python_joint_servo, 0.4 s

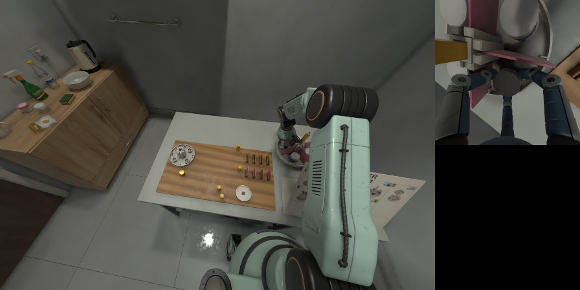R joints 3 55 81 -27 42 -78, 581 -111 845, -1 -31 -95, -9 95 -30, 42, tips 0 -29 146, 25 15 146, -25 15 147. Torso joints 319. Base. Camera 39 220 1559, 55 8 -83, 14 -99 0
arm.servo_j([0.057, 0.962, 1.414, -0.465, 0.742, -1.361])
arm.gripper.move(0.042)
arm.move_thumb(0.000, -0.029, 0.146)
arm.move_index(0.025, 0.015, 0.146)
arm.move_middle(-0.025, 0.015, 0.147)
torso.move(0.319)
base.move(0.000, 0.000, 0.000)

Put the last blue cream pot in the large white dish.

arm.servo_j([0.056, 0.965, 1.413, -0.466, 0.739, -1.359])
arm.gripper.move(0.051)
arm.move_thumb(0.000, -0.034, 0.147)
arm.move_index(0.029, 0.017, 0.147)
arm.move_middle(-0.030, 0.016, 0.147)
